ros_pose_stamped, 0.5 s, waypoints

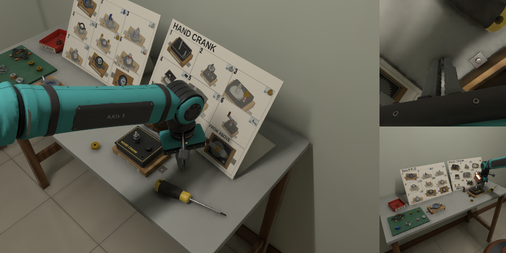R 633 80 826, 0 0 -100, -98 21 0, 7. Base. Camera 346 -488 1602, 34 62 -71, 88 -48 0
pose: {position: {x: 0.6332, y: 0.0797, z: 0.8256}, orientation: {x: 0.628, y: -0.778, z: -0.001, w: 0.001}}
gripper: {position: 0.0069}
base: {forward: 0.0000, left: 0.0000, turn_left: 0.000}

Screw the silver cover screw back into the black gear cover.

pose: {position: {x: 0.6037, y: 0.0960, z: 0.8863}, orientation: {x: 0.746, y: -0.666, z: -0.001, w: 0.001}}
gripper: {position: 0.0003}
base: {forward: -0.0001, left: 0.0002, turn_left: 0.000}
